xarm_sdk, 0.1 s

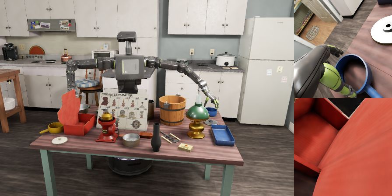R 384 -559 64, -1 0 -100, 92 -38 -1, 23, tips 15 27 124, 24 64 125, 6 65 125, -10 40 60, -21 40 54. L 467 683 80, 0 1 -100, -77 -63 -1, 96, tips 15 12 123, 24 -106 124, 6 -106 125, -10 -40 66, -21 -39 60. Base. Camera 2152 -345 748, -93 23 -30, 24 97 1
right.set_servo_cartesian([384.1, -558.7, 64.2, -179.6, -0.1, 67.6])
right.set_gripper_position(205)
right.move_thumb(15.3, 26.7, 124.4)
right.move_index(23.7, 64.3, 125.2)
right.move_middle(5.8, 65.3, 125.1)
right.move_ring(-9.9, 40.0, 59.5)
right.move_little(-21.3, 39.6, 54.0)
left.set_servo_cartesian([466.7, 683.2, 79.7, -179.5, 0.4, -50.7])
left.set_gripper_position(850)
left.move_thumb(15.0, 12.2, 122.9)
left.move_index(24.0, -105.7, 124.0)
left.move_middle(5.8, -106.2, 125.3)
left.move_ring(-10.2, -40.1, 65.7)
left.move_little(-21.2, -39.0, 59.7)
base.move(0.0, 0.0, 0.0)

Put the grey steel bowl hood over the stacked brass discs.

right.set_servo_cartesian([383.8, -558.6, 66.3, -179.6, -0.1, 67.6])
right.set_gripper_position(72)
right.move_thumb(16.3, 41.7, 120.4)
right.move_index(22.8, 58.6, 123.5)
right.move_middle(5.6, 58.7, 122.5)
right.move_ring(-10.0, 41.0, 57.3)
right.move_little(-21.2, 40.6, 52.5)
left.set_servo_cartesian([466.8, 683.2, 79.8, -179.6, 0.4, -50.7])
left.move_thumb(15.1, 12.1, 123.0)
left.move_index(23.9, -105.9, 123.9)
left.move_middle(5.8, -106.3, 125.3)
left.move_ring(-10.3, -40.7, 64.9)
left.move_little(-21.5, -39.1, 59.8)
